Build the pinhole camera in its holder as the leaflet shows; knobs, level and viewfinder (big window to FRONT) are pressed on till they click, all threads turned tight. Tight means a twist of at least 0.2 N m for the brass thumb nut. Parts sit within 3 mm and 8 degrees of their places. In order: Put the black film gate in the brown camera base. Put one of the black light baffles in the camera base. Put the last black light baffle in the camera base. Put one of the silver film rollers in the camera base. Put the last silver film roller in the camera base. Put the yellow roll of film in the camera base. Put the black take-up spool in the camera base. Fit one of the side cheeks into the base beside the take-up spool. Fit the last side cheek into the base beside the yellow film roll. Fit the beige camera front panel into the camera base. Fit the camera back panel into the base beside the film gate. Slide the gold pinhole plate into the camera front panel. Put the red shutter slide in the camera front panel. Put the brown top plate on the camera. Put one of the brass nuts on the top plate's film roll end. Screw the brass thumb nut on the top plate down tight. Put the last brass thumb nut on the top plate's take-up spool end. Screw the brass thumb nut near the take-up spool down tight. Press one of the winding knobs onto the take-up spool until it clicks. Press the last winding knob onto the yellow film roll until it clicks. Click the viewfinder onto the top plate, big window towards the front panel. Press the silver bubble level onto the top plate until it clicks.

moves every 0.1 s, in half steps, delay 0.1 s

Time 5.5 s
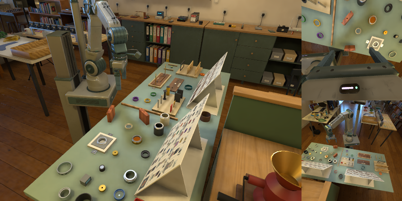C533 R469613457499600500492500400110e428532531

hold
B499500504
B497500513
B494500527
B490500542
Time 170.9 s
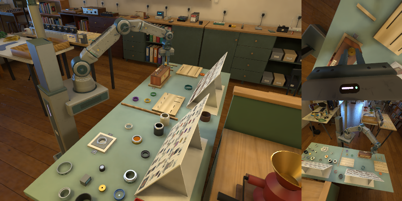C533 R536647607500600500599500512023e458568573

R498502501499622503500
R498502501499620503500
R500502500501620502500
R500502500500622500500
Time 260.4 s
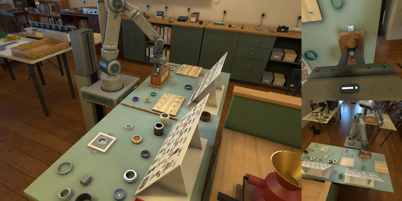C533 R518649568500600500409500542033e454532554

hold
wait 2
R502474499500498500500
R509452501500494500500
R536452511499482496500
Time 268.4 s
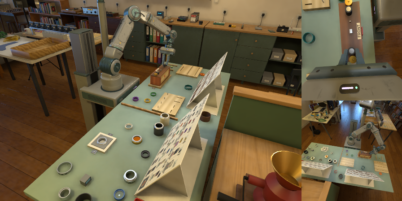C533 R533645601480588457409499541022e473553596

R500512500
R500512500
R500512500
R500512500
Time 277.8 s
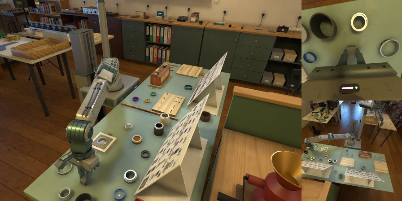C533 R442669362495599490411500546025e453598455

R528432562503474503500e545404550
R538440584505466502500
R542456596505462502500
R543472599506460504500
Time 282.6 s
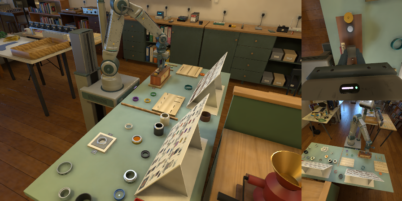C533 R525645585505599511591500458025e459533549

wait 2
R499502498
R499506496
R498510494
R499510496
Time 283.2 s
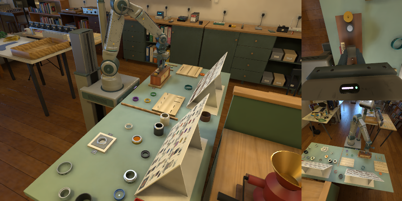C533 R525645585504599511591500458025e460533549

R499510498
R500510500
R500512500
R500512500
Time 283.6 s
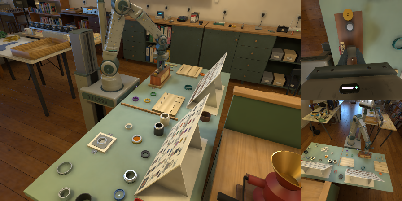C533 R525647584504599511591501458025e461533549

R500516500
R500520500
R503520501
hold
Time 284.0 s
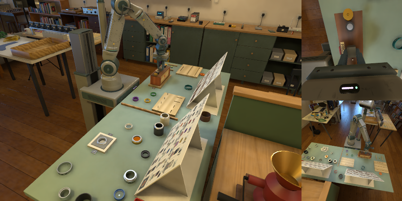C533 R525647584505599511591500458025e461533549

hold
R503514501
R503510501
R503504501
R503500501
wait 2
R501500502500500500510
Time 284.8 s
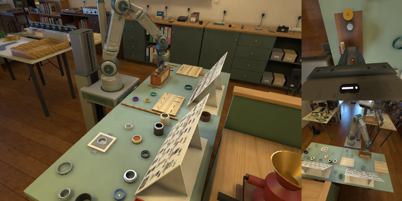C533 R525647584504599511591500458025e461534549

R501500502500500500509
R500500500
hold
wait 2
R500476500
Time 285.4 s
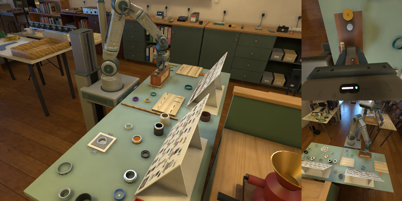C533 R525648584504599511591500458034e461534549

R501456504
R509448520
R517460543498500501500
R528482569496500501500
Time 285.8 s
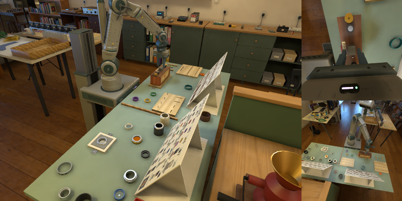C533 R526640586505599511591500458034e457533549

R536502585496500501500
R539520592497500503500
R539528592497500503500
R539530592496500501500e573538553
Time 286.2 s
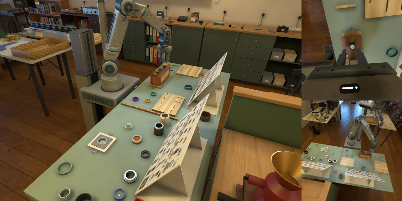C533 R533639602503600508591500458034e469536554

R539530592496500501503
R537530593496498501500
R539530592496500501500
R539530592496500501500
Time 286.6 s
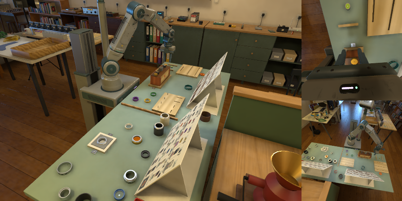C533 R541646621502600505591501459037e484545565

R539530592496500501500
R538534591496500501500
R537540587496500501500
R533552575
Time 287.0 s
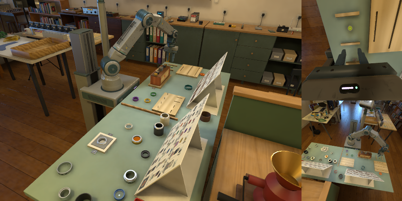C533 R549652640500600501591501458037e495558579

R525560561497500499500
R515556537
R506544517
R503522501
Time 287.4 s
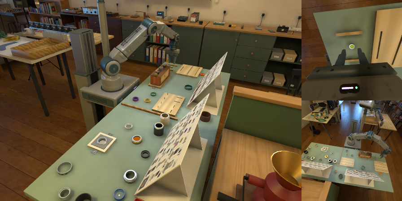C533 R554663653500600499591500459037e502572591

R499508498
R500500500
hold
hold
hold
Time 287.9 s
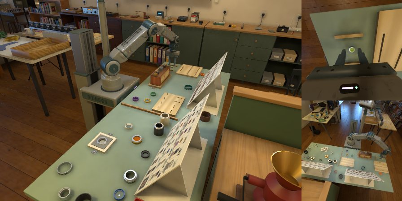C533 R555666654500600499591500458037e503574592

R499512498
R501524497
R501528497
R502522499
R500512500
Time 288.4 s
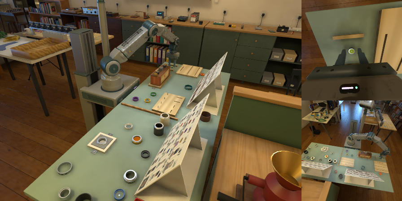C533 R555670653500600499591500459037e503575592

hold
hold
R499500498500500500463
hold
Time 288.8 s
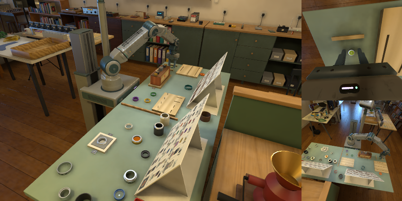C533 R555672653500600499591500459037e504576592

hold
hold
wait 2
R497474497
R494446489
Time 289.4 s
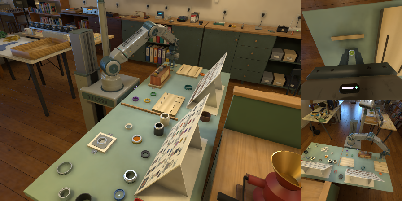C533 R555672653500600499591500459019e504576592

R486422467
R476418443
R467426423
R461438412
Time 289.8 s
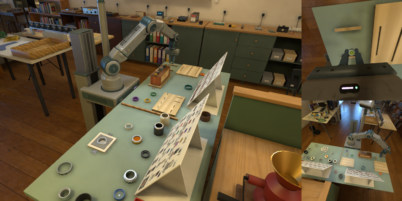C533 R552658647501600500591499458019e499565586

R461450406
R459456400
R456462399
R456464399
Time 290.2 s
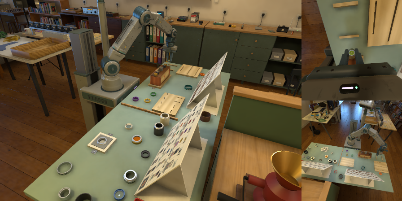C533 R544647628501600500591499458019e489550571

R456466399
R458466398
R458466398
R458468398
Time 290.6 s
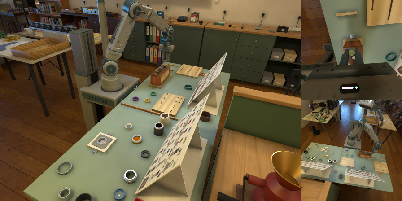C533 R535640607500600500591500458019e475539559

R456478397
R456492397
R462518409
R471542430
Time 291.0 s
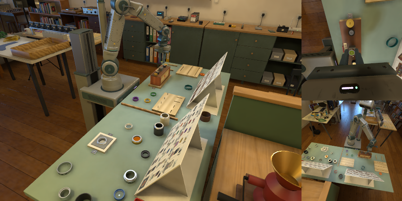C533 R526636586500600500591500459019e458533551

R484552461
R494546483
R499526496
R500510500
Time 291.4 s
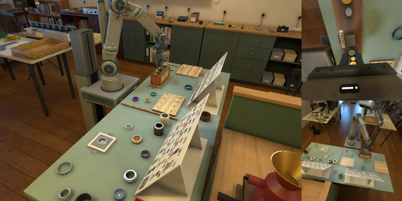C533 R521645577500600500591500459019e457533549

R500500500
hold
hold
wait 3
R502504499
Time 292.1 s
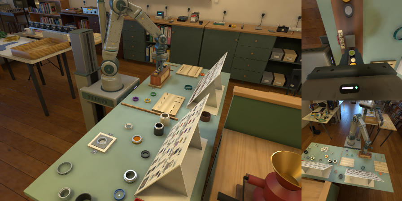C533 R521646576500600500591500459019e458533550

R502506499
R500510500
R498510501
R500512500
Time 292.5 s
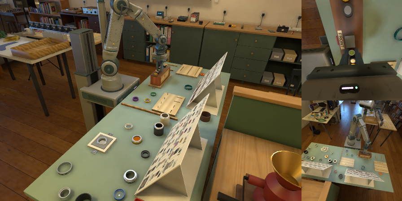C533 R522648576500600500591500459019e459533550

R500512500
R500512500
R500514500
R500518500
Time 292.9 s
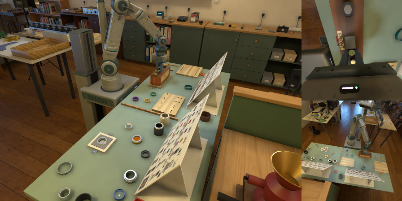C533 R522649577500600500591500459019e460533550

R500518500
hold
R499510498
R499506498
R499500498
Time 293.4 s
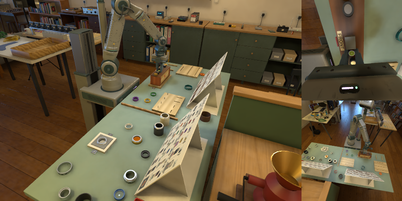C533 R522650577500600500591500459019e461534550

R499496498
R499494498
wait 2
R500500500
hold
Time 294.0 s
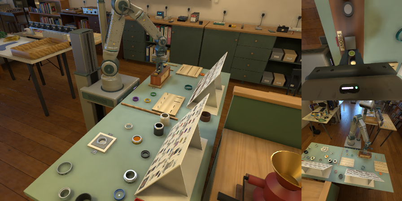C533 R522650577500600500591500459019e461534550

hold
hold
R500500500500500500510
R499500498500500500509
hold
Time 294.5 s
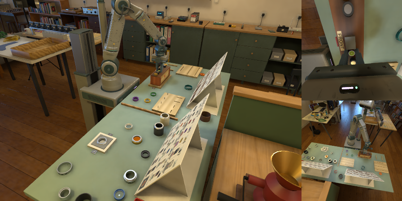C533 R522650577500600500591500459029e461534550

hold
hold
hold
R501474496
R501448485
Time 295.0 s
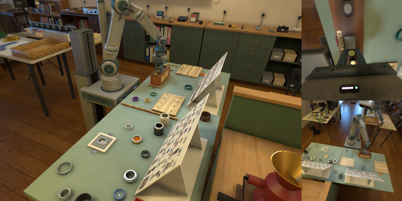C533 R521650576500600500591500459028e461534550

R501434455
R500436426500500500508
R500438409
R501438404498500501512
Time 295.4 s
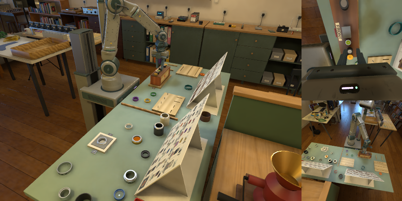C533 R522638568500600500591500459032e451532548

R503440404
R503440404500500500508
R499444407
R500450413498500501508
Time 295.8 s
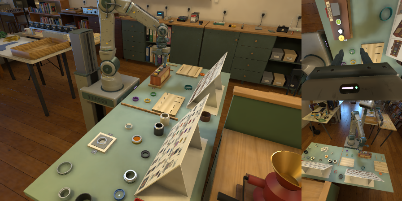C533 R522625548500600500591500458052e442531547

R501472436
R501496460
R500506481
hold
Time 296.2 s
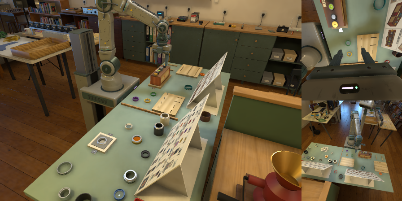C533 R522619535499600500591500459060e440531546

hold
hold
hold
hold
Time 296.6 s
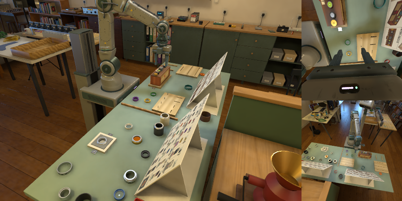C533 R521619534499600499591500458060e440531546

hold
hold
hold
hold
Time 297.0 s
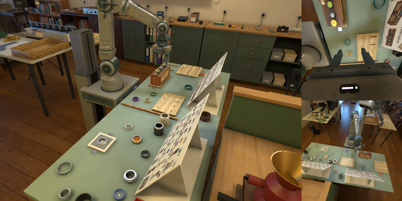C533 R521619534499600499591500458060e440531546

done
